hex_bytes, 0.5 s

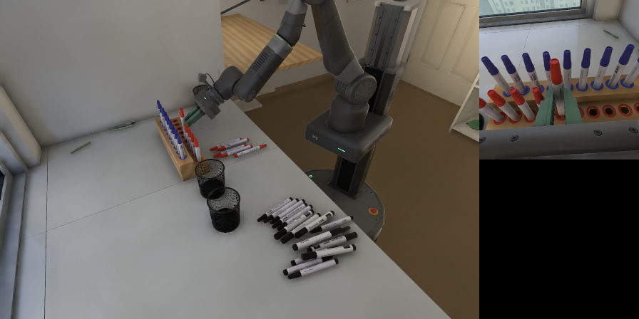R -212 556 854, -77 50 -39, -45 -1 89, 12. Base. Camera 1503, -3 65 76, 100 4 0

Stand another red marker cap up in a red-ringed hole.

78C7F983B800800800FFC800800800
